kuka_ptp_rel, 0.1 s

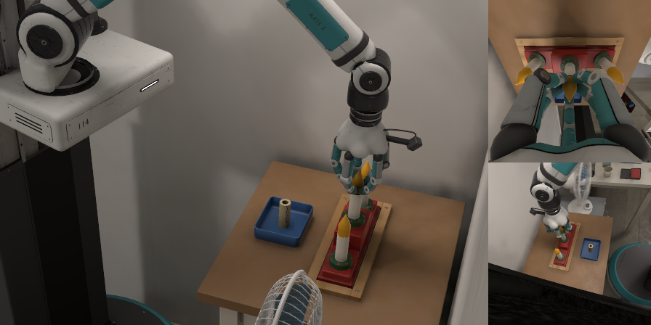R joints -28 44 91 0 45 156, 580 279 166, 0 0 -100, -61 -79 0, 22, tips 0 -19 147, 18 -5 147, 12 15 147, -12 15 147, -18 -7 146. Torso joints 766. Camera 1155 -908 1125, -48 66 -58, 80 59 2

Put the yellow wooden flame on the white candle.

PTP_REL {A1 -0.01, A2 0.01, A3 -0.11, A4 -0.01, A5 0.15, A6 -11.14}
GRIP(23.0)
SET_thumb({thumb_x 0.0, thumb_y -1.1, thumb_z -0.3})
SET_index({index_x 1.7, index_y -1.1, index_z 0.1})
SET_little({little_x -0.9, little_y -0.2, little_z -0.4})
